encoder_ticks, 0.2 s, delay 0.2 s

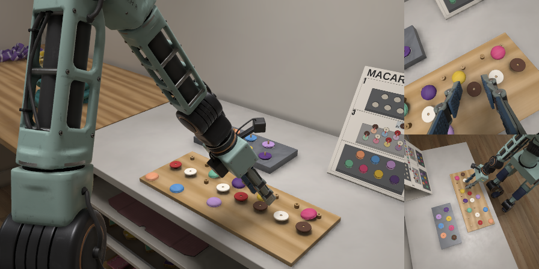R joints -17 20 -23 129 -72 8 -81, 527 -94 867, 47 -28 -84, -51 -86 -1, 44. Torso joints 275. Camera -259 -383 1421, 78 43 -44, 47 -88 -3
1850,2279,1792,3516,1229,2137,1125,44,275

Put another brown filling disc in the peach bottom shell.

1840,2287,1782,3513,1220,2133,1138,43,275
